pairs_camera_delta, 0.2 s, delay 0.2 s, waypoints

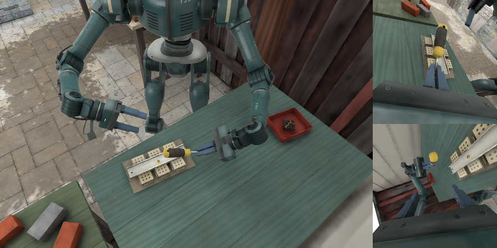R -159 -3 784, 90 27 34, -44 51 74, 80. L 46 99 829, -86 34 39, -15 -89 44, 5. Base. Camera 837, 0 -59 -81

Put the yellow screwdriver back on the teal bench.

R: position x=-5 y=-1 z=+0 rotation rx=+0.1 ry=-0.1 rz=-0.2 | L: position x=+10 y=+76 z=-31 rotation rx=-0.7 ry=-1.5 rz=-24.9 grip=-5 | base forward=+0 left=+0 turn_left=+0.0
